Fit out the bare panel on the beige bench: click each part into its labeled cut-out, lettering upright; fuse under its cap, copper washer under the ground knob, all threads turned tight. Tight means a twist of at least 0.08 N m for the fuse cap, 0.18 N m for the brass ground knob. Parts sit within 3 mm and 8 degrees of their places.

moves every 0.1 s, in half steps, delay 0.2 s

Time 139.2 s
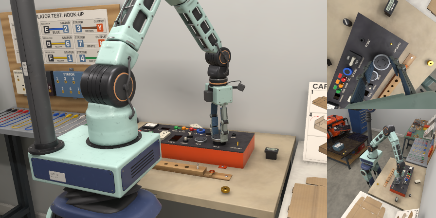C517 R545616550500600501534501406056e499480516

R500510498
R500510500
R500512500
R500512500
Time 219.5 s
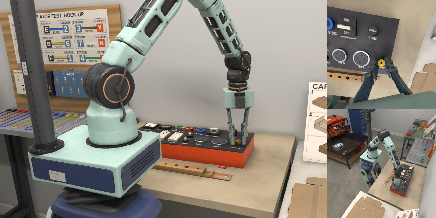C517 R560619543500600501600500499024e518483504

R500500502500614500500
R500500502500612500500
R500498502500612500500
R500498502500612500500
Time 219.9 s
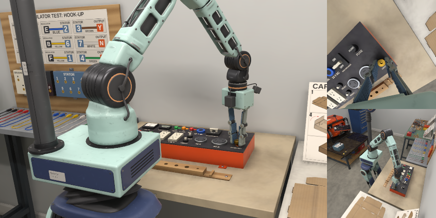C517 R560619543500600501556501417024e512483511

R500498502500614500500
R500498502500614500500
R500498500500612500500
R500498500500614500500
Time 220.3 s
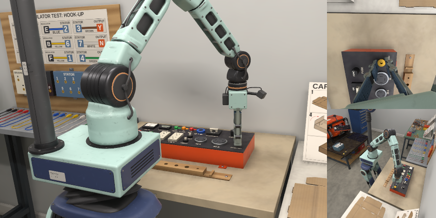C517 R560619543500600501475501403024e507485518

R500498500500614500500
R500498500500612500500
R500498500500614500500
R498498500500610500500
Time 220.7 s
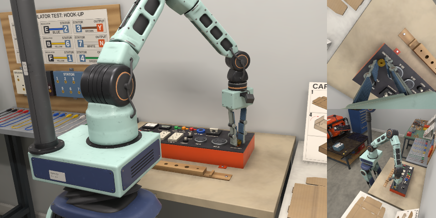C517 R560619543500600501416500446024e502487525

R498498500500590500500
R498498500500564500500
R498496500500534500500
hold
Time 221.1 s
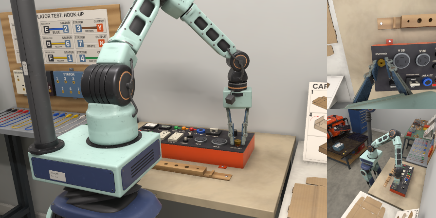C517 R561619543500600501404500527024e497491531

R498496500500502500500
hold
hold
R498498500500474500510
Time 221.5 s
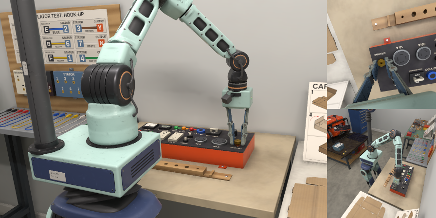C517 R561619543500600501407500537024e496491533

R498498500500448500509
R500498500500418500500
R500500498500396500500
R500500498500388500500
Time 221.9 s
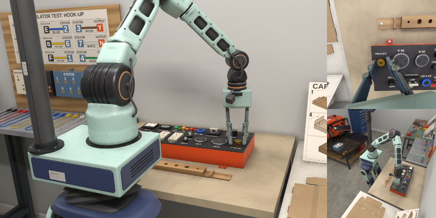C517 R560619543500600501401500512033e497490531

R500500498498388500500
R502500500500386500500
R500502500500388502500
R500500498500388502500
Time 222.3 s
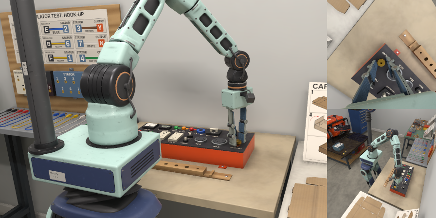C517 R560619543500600500425500434033e502487524

R500500500500388500500
R500500500500386500500
R500500500500386500500
R502500500500386500500
